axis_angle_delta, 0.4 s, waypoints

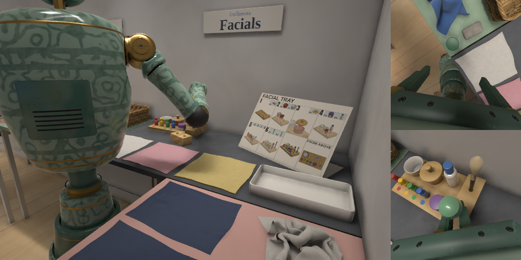R 381 -531 114, 61 -6 -79, -7 -100 1, 12. L 343 59 228, 0 0 -100, 0 -100 0, 110. Base. Camera -855 -193 448, 91 -26 -31, -27 -96 1

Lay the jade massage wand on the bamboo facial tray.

right position: 0.1 0.0 -0.6; gripper: 0.8
left position: 0.0 0.0 0.0
base: 0.0 0.0 0.0
